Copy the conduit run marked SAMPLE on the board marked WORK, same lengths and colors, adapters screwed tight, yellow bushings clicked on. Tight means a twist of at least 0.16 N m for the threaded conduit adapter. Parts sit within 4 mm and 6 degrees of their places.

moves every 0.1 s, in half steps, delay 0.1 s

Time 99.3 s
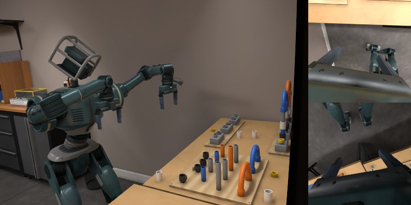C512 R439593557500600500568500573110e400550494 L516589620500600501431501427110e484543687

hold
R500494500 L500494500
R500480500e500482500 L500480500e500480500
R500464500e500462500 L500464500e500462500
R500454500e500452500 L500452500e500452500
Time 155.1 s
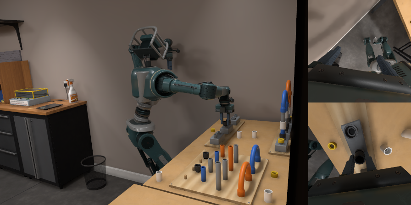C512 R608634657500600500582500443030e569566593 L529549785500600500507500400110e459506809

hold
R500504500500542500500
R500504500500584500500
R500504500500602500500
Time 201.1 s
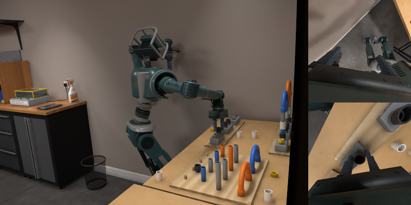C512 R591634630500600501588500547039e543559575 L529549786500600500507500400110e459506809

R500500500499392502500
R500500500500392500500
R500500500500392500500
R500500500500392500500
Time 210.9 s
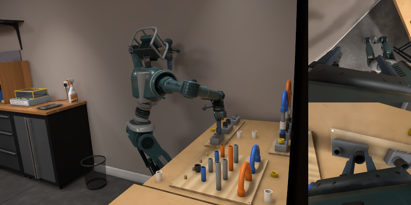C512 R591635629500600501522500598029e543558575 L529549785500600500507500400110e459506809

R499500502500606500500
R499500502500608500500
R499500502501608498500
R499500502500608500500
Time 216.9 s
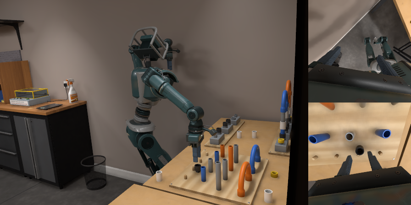C512 R543634531500600500462500408047e495539574 L529549786500600500507500400110e459506809

hold
R503516499
R503534499
R503546499
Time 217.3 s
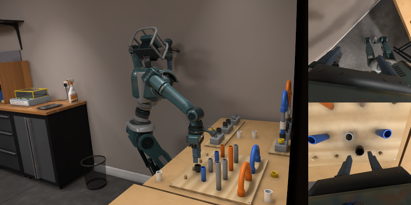C512 R543636531500600500461500408047e495539574 L529549786500600500507500400110e459506809

R501546498
R501538498
R500526500
R498514499
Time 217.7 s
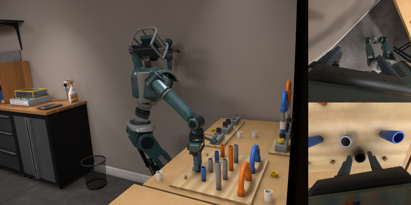C512 R543645531500600500461500408047e499544572 L529549785500600500507500400110e459506809

hold
hold
hold
R500500500500500500460
R500500500500500500460
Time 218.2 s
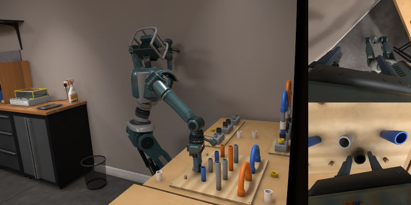C512 R543646531500600500461500408047e499545572 L529549786500600500507500400110e459506809

R500500500500500500460
R500500500500500500466
hold
hold
R501490503
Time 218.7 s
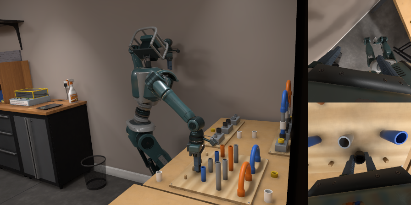C512 R543646531500600500461500408029e499545572 L529549786500600500507500400110e459506809

R503464503e484484507
R512442513500496500500e481474510
R534436535500490500500
R555444558502484501500
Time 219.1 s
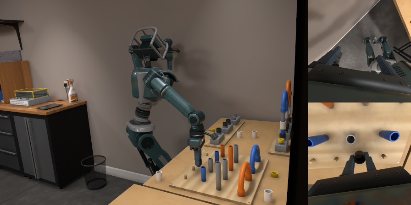C512 R545638533500600500463500407029e497542573 L529549785500600500507500400110e459506809

R565458575502482501500
R568470584500480500500
R567474588500480500500e516484502
R566476590501480498500e520492499
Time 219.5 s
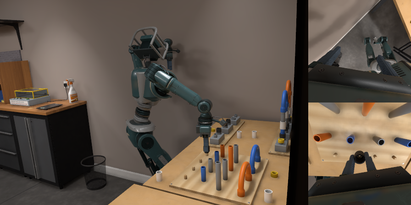C512 R558629549500600499476499403029e499534575 L529549785500600500507500400110e459506809

R563478591503482499500e525496497
R562482595502482501500e532500495
R559488596500480500500
R559492598500480500500
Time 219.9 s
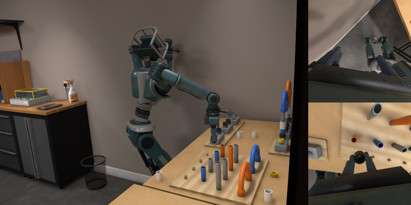C512 R571624569500600500490500400029e504533575 L529549785500600500507500400110e459506809

R557494597500480500500
R557496597502482501500
R556498599503482499500
R555498601501480498500
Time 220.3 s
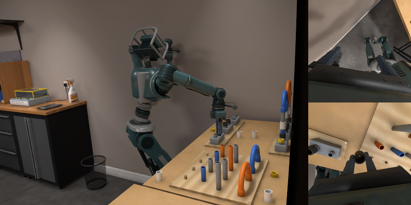C512 R583623590499600500504500400029e515536573 L529549786500600500507500400110e459506809

R553498602500480500500e571554495
R551498601500480500500e575566499
R551498601500480500500
R551498601500482500500
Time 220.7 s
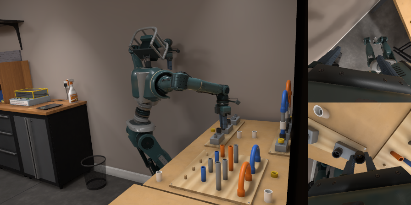C512 R594622611500600500519500402029e530547572 L529549785500600500507500400110e459506809

R550498603502482501500
R550498603503480499500
R548498602501480498500
R548498602500482500500
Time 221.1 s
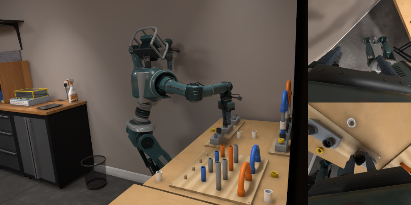C512 R604622632500600500533500405029e548563578 L529549785500600500507500400110e459506809

R547498604500482500500
R547500604500480500500
R546500604501480498500e572536584
R546500604501480498500e568522589
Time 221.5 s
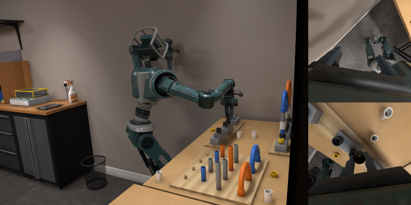C512 R614621654499600500545500411029e566577593 L529549785500600500507500400110e459506809

R544500603501480498500
R543502605500482500500
R543502605500482500500
R543506600501480498500
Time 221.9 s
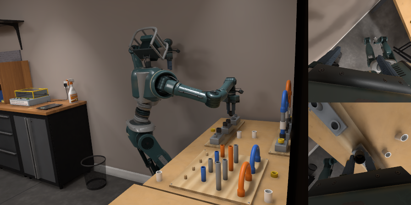C512 R623622676499600500557500418029e580581613 L529549785500600500507500400110e459506809

R538512590501480498500
R531520570501482498500
R518524541501486498500
R509524516501490498500
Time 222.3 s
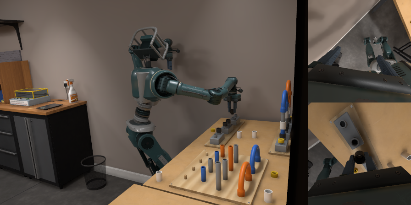C512 R630624694500600500568500427029e587581632 L529549786500600500507500400110e459506809

R503516503
hold
R500502500
hold
hold
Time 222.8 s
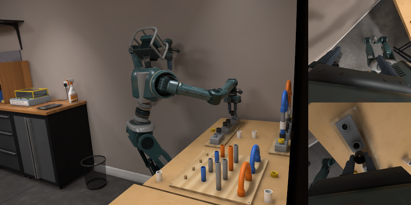C512 R631627695500600500570500429029e587582634 L529549786500600500507500400110e459506809

R505508510
R509516521
R512516524
R512512520
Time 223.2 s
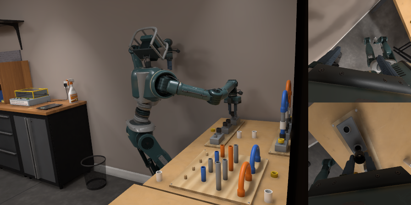C512 R632629697500600500570500429029e587583636 L529549786500600500507500400110e459506809

R506510511
R502510505
R502516501
R500520500
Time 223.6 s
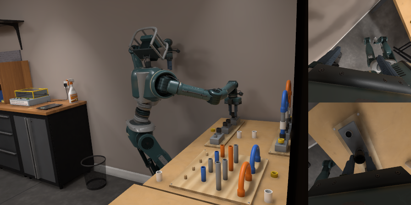C512 R633631700500600500570500429029e587583640 L529549785500600500507500400110e459506809

hold
hold
R497504501
hold
R497504501499506502500
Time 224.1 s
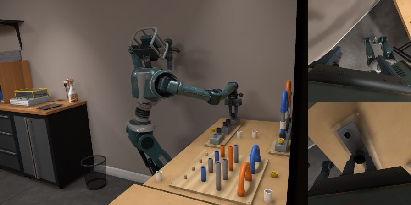C512 R633633700501600500570499429029e587584640 L529549785500600500507500400110e459506809

R497504501502540501500
R498504499502576501500
R498504499500596500500
R500504500500602500500
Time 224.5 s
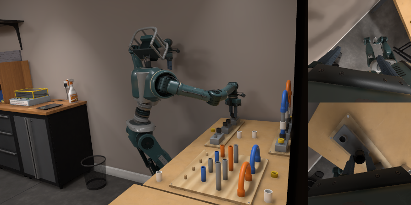C512 R633633700500600500541500409029e587585640 L529549786500600500507500400110e459506809

R500504500500602500500
R500504500501602498500
R500504500501602498500
R498502499501604498500
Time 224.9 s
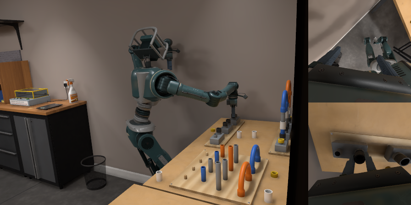C512 R633633700500600500469500405029e586587642 L529549786500600500507500400110e459506809

R498502499501604498500
R498500499501602498500e493520508
R498498499498602499500
R498498499498602499500
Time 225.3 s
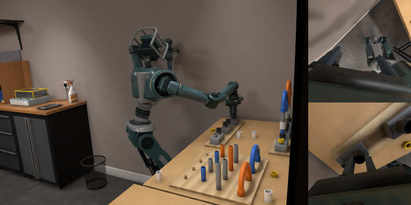C512 R634633700500600501413500450029e585590643 L529549786500600500507500400110e459506809

R498496499498602499500
R498494499498596499500
R498494499500562500500
hold
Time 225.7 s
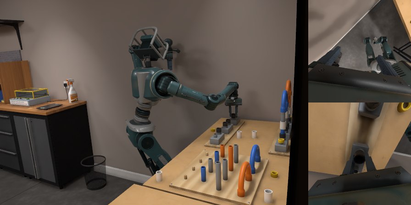C512 R634633700500600500401500517029e584593645 L530549786500600500507500400110e459506809

R498494499498504499500
hold
hold
R500498500500500500500
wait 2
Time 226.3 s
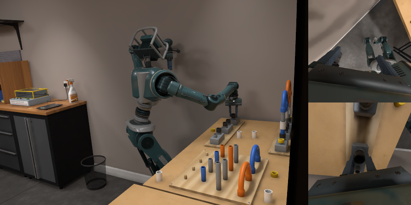C512 R634633700500600501402500521029e584593645 L529549786500600500507500400110e459506809

hold
R498498499500500500510
hold
hold
hold
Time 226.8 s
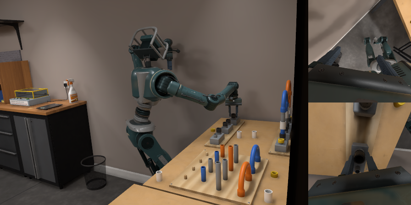C512 R633633700500600501402500521038e584593645 L529549786500600500507500400110e459506809

R500502500500498500500
R500500500498464499500
R501496498500422500500
R501494498500398500500
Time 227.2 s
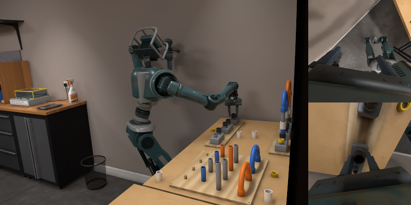C512 R633633700500600500400500503039e584593645 L529549785500600500507500400110e459506809

R498498499499394502500
R500500500499392502500
R503500499499392502500
R500500500500392500500
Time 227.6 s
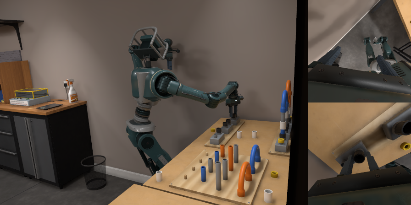C512 R633633699500600500426500432039e585589642 L529549786500600500507500400110e459506809

R499500502502392501500
R500500500499392502500
R501500498499392502500
R500500500499390502500
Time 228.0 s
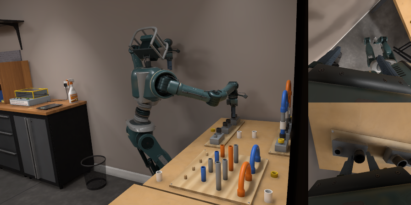C512 R633633700500600500496500400039e586586641 L529549785500600500507500400110e459506809

R500500500502390501500
R500500500502392501500e501496496
R500500500499392502500
R500500500499392502500
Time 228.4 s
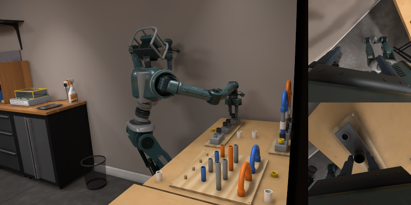C512 R633633699500600500568500427039e587584640 L529549785500600500507500400110e459506809

R500500500500392500500
R500500500500392500500
R500500500499392502500
R500500500499392502500
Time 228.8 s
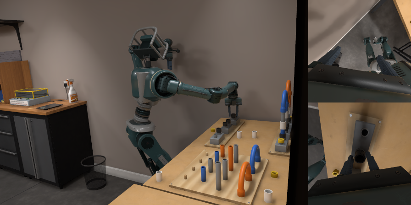C512 R633633700500600500600500496039e588581639 L529549785500600500507500400110e459506809

R500500500501392503500
R500500500502392501500
R500500500500392500500
R500500500499390502500
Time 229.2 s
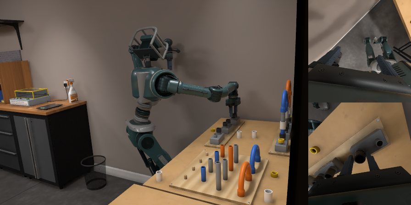C512 R633633700500600500573500568039e588579639 L529549785500600500507500400110e459506809

R500500500499390502500
R500500500499392502500
R500500500500392500500
R500500500500392500500
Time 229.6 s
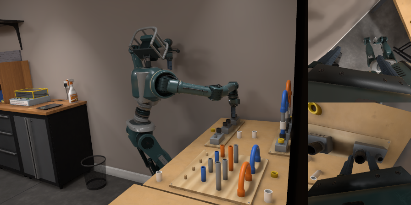C512 R633633699500600500503500600039e589577639 L529549785500600500507500400110e459506809

R500500500499394502500
R500500500499428502500
R500500500500470500500
R500500500500494500500
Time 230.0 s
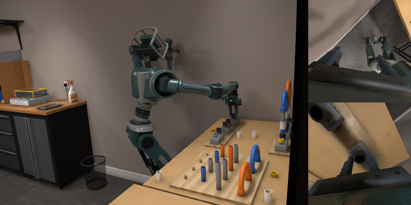C512 R633633700500600500445500583039e589576639 L529549786500600500507500400110e459506809

hold
hold
R500500500500500500461
hold
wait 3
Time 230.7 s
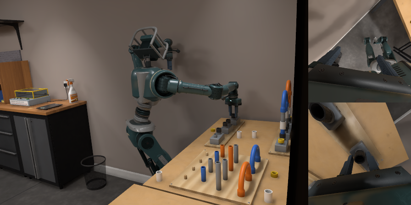C512 R633633700500600500444500583039e589576639 L529549786500600500507500400110e459506809

hold
hold
hold
R500500500500502500500
R500500500500536500500
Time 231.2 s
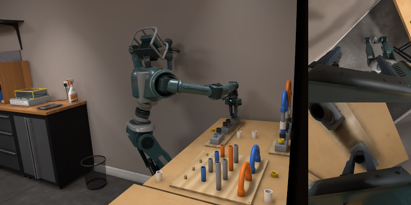C512 R633633700500600500444500583029e589576639 L529549786500600500507500400110e459506809

R500500500501578498500e498510499
R500500500501602498500
R500500500501608498500
R500500500501608498500
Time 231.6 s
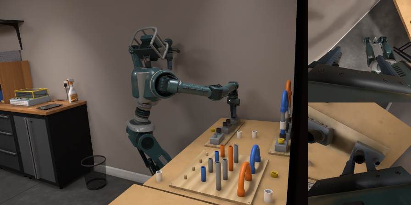C512 R633633700500600500497500600029e589577639 L529549786500600500507500400110e459506809

R500500500501608498500
R501500498501608498500
R501500498499608497500
R501500498499608497500
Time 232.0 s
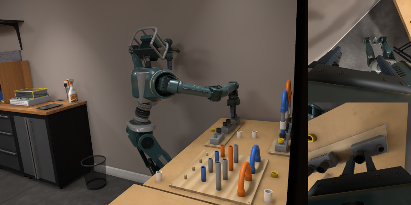C512 R633633700499600500568500573029e588578639 L529549786500600500507500400110e459506809

R499500497499610497500
R499500497499610497500e496516500
R499500497499608497500
R499500497499608497500
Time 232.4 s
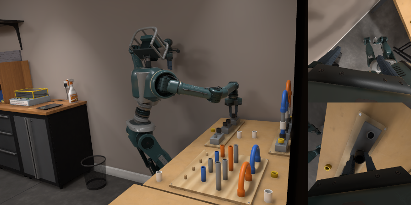C512 R634633700500600500600500503029e588581639 L529549786500600500507500400110e459506809

R499500497499608497500
R499500497499608497500
R499500497499610497500
R499500497499610497500
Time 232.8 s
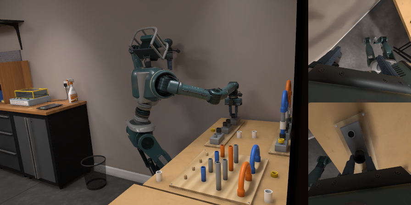C512 R634633700499600501573501431029e587583640 L529549786500600500507500400110e459506809

R496500499499608497500
R496500499499608497500
R496500499498608499500
R496500499498608499500
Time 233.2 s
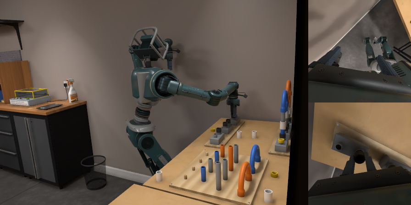C512 R634633700500600501502501400029e587585640 L530549786500600500507500400110e459506809

R496500499498608499500e495518509
R496500499498608499500
R498500499498608499500
R497500501498608499500
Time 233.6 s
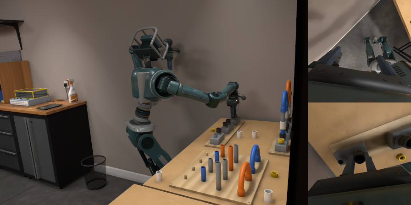C512 R634633700500600501431500428029e585588642 L529549786500600500507500400110e459506809

R497500501498608499500
R497500501500608500500
R497500501500606500500
R497500501500574500500
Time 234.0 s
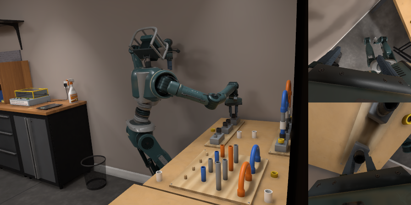C512 R634633699500600500400500498029e584591643 L529549786500600500507500400110e459506809

R497500501500532500500
hold
hold
R497500501498498499510
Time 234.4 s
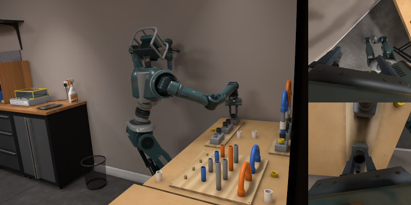C512 R634633699500600500402499522029e584592644 L529549785500600500507500400110e459506809

hold
hold
hold
R503500499500496500500
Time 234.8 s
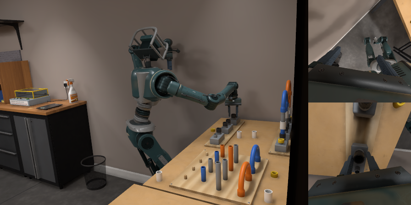C512 R633633700500600500402500521039e584592644 L529549786500600500507500400110e459506809

R502500501502464501500
R500500500502424501500
R500500500500398500500
R500500500500392500500
